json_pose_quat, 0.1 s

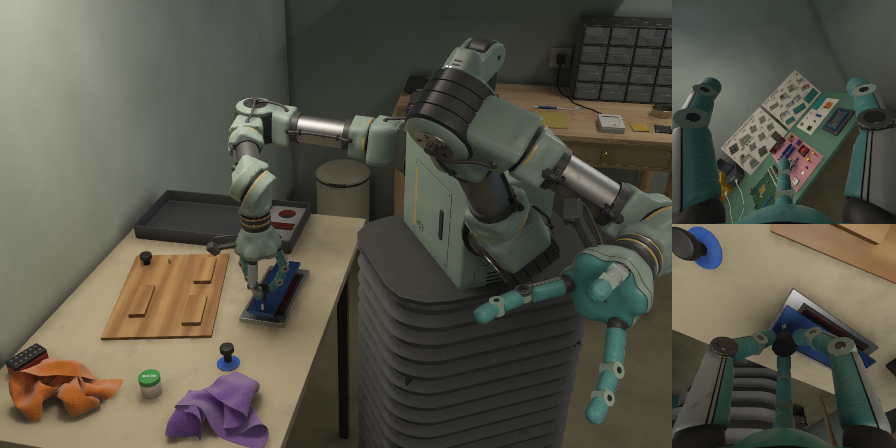R 415 -136 89, 0 0 -100, -48 -88 1, 23, tips 0 -19 146, 17 10 146, -18 10 146. L 245 601 479, 87 49 -7, 48 -87 -13, 142, tips 0 82 147, 71 -41 147, -71 -41 147. Base. Camera 601 1049 915, -25 -83 -49, -96 29 -2
{"right": {"position": [0.415, -0.136, 0.089], "rotation": [0.002, 0.969, -0.246, -0.001], "gripper": 0.023, "thumb": [0.000, -0.019, 0.146], "index": [0.017, 0.010, 0.146], "middle": [-0.018, 0.010, 0.146]}, "left": {"position": [0.245, 0.601, 0.479], "rotation": [0.213, -0.719, -0.139, -0.647], "gripper": 0.142, "thumb": [0.000, 0.082, 0.147], "index": [0.071, -0.041, 0.147], "middle": [-0.071, -0.041, 0.147]}, "base": [0.000, 0.000, 0.000]}

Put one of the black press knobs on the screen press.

{"right": {"position": [0.415, -0.136, 0.085], "rotation": [0.001, 0.969, -0.246, -0.001], "gripper": 0.009, "thumb": [0.000, -0.006, 0.141], "index": [0.001, 0.000, 0.137], "middle": [-0.003, 0.002, 0.138]}, "left": {"position": [0.245, 0.601, 0.480], "rotation": [0.214, -0.718, -0.139, -0.647]}}
